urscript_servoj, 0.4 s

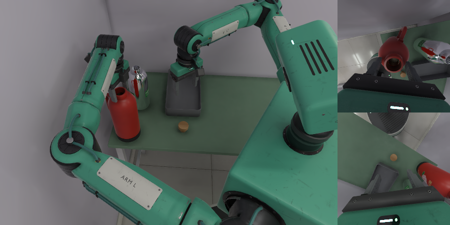R joints 102 51 -91 124 -79 93 -85, 461 -198 276, 0 0 -100, 36 93 0, 76. L joints 94 6 -86 69 92 -95 -108, 660 -46 262, 0 0 -100, 16 -99 0, 68. Torso joints 647. Base. Camera 113 408 957, 37 -53 -77, -82 -57 -1
servoj([1.7871, 0.8819, -1.5872, 2.1646, -1.3715, 1.6162, -1.4870]) # right
rq_move(79) # right
servoj([1.6420, 0.1102, -1.5018, 1.2039, 1.6058, -1.6654, -1.8850]) # left
rq_move(96) # left
set_torso([0.647])
set_base([0.000, 0.000, 0.0000])

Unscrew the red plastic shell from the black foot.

servoj([1.6405, 0.1159, -1.4992, 1.2108, 1.6043, -1.6597, -1.8829]) # left
rq_move(161) # left
set_base([0.000, 0.000, 0.0004])
